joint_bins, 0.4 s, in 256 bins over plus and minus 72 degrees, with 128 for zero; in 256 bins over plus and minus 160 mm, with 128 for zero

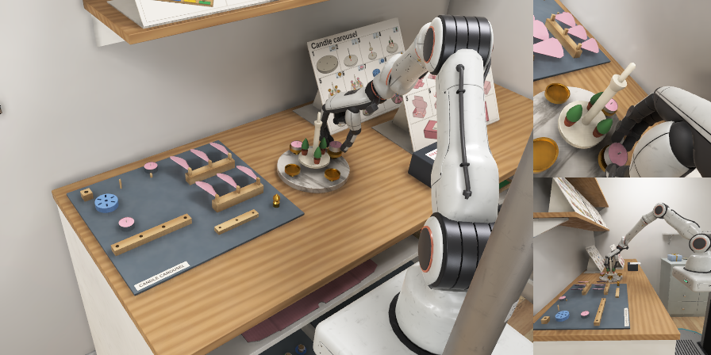R joints 39 44 84 40 49 -108, 672 -329 73, 3 0 -100, 95 32 3, 30, tips 21 40 176, 34 91 178, 9 91 178, -14 60 80, -31 60 72. Torso joints 585. Base. Camera -215 617 898, 63 -49 -60, -59 -80 4

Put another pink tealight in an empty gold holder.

127 130 127 126 128 130 28 128 128 128 128 128 128 128 128 128 128 128 128 128 128 128 128 128 128 128
